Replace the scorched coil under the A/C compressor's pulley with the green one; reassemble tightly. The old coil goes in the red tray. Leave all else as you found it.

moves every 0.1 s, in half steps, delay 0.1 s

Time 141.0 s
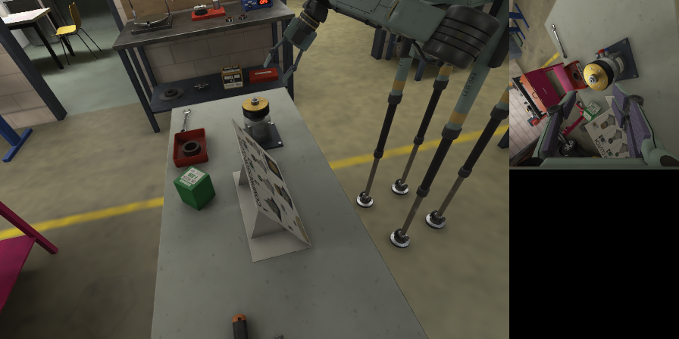C544 R506592461439579494577558474060e592555389

done
